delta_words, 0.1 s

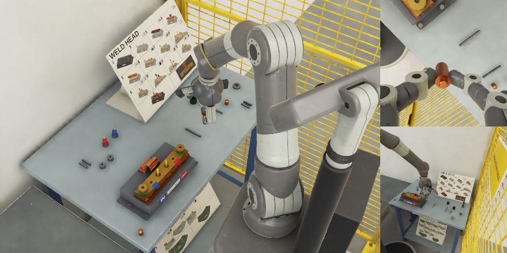R 56 1248 1145, -2 100 9, -25 -9 96, 12, tips 0 -20 175, 30 95 176, 0 15 177, -30 95 176. Camera 1446, 0 75 66, 100 0 0

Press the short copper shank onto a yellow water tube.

R left 34 near 41 cw 1 close 12t500521490i500500500m500467483r500500500
